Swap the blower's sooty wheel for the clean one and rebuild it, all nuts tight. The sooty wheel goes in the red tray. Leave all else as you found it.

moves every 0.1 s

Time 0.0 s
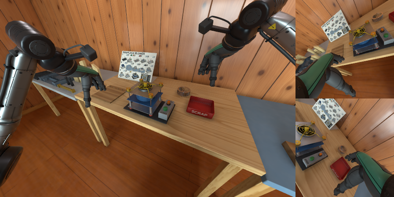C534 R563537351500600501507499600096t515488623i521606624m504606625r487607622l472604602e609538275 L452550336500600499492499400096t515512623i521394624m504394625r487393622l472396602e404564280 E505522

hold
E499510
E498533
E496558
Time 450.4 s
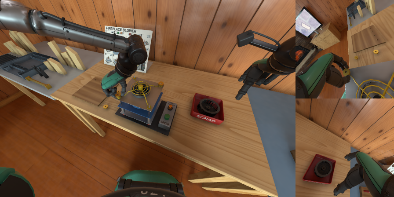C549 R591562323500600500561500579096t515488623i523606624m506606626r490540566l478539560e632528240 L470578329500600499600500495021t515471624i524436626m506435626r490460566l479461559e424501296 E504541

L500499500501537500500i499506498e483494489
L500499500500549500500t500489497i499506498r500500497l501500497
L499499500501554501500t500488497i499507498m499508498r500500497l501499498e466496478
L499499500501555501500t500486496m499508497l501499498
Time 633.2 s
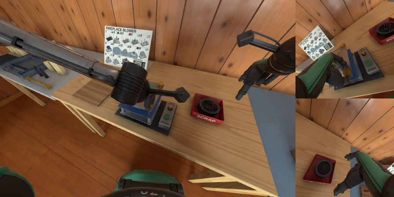C549 R591562323500600500561500579096t515488623i523606624m506606626r490540566l478539560e632527240 L504579314499600499469499405018t515470624i524437625m506437624r491460560l479460555e418497291 E504541

L499498500501548500500e463510481
L499499500500542500500e477502484
L500499500500538500500t501486496i498510497r499499498l500499498
L500499501500535499500
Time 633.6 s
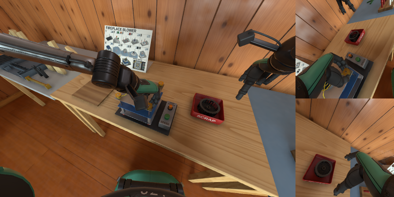C549 R591562323500600500561500579096t515488623i523606624m506606626r490540566l478539560e632527240 L504579314499600500417499444018t515470624i524436626m505437624r490460558l479460553e406500285 E504541

L500499501500534499500e488525504
L500499501500535500500r500498499l500499499
L499499501500538501500
L500499501500541500500
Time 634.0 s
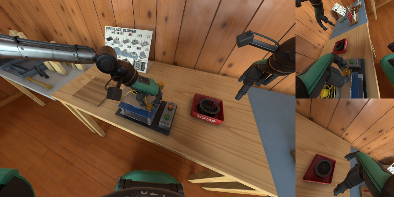C549 R591562323500600500561500579096t515488623i523606624m506606626r490540566l478539560e632527240 L504579314500600500400500494018t516470624i524436626m505437624r490458556l478459551e403511288 E504541

L500500500500544500500
L499500500500550501500e525520523
L500500500500554501500
L500500500500556501500e541511525
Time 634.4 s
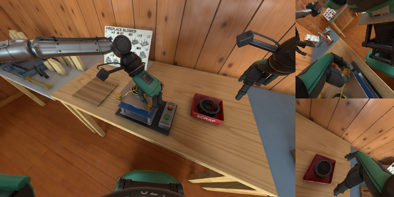C549 R591562323500600500562500579096t515488623i523606624m506606626r490540566l478539560e632527240 L504579314500600500421500561018t516470624i524436626m505437624r490458556l478458551e412521297 E504541

L500500499501556501500e545505522
L500500499501556501500
L500500499500555502500e546500514
L499500499501555502500
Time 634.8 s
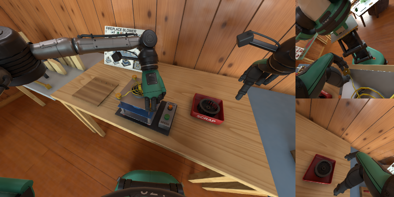C549 R591562323500600500562500579096t515488623i523606624m506606626r490540566l478539560e632527240 L504579314501600499492501600018t515470624i524436625m505438624r490458556l478458551e431523305 E504541

L499500499501547502500e535497506
L499500499501526501500
L499500500501508501500t500485495i498510497m501504499r500499499
Lt500487496i498509497m501503499
